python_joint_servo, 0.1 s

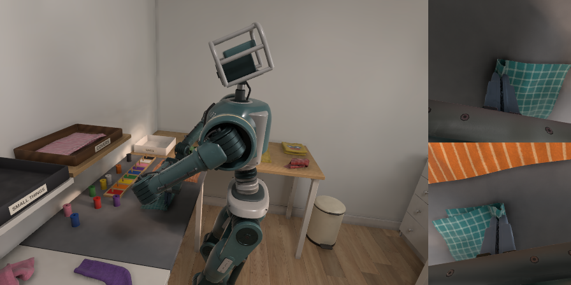R joints 54 60 -97 119 47 -64 -20, 332 -240 32, 12 1 -99, -99 0 -12, 2. L joints 55 9 -97 96 48 -83 3, 329 -41 31, 10 0 -99, 99 0 10, 2. Torso joints 453. Base. Camera 19 927 732, 10 -93 -35, -99 -13 6
right.servo_j([0.951, 1.045, -1.697, 2.072, 0.825, -1.121, -0.345])
right.gripper.move(0.002)
left.servo_j([0.955, 0.150, -1.692, 1.676, 0.833, -1.452, 0.045])
left.gripper.move(0.002)
torso.move(0.453)
base.move(0.000, 0.000, 0.000)

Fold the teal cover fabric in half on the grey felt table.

right.servo_j([0.951, 1.014, -1.702, 2.020, 0.915, -1.140, -0.395])
right.gripper.move(0.001)
left.servo_j([0.933, 0.151, -1.671, 1.629, 0.910, -1.430, -0.015])
left.gripper.move(0.001)
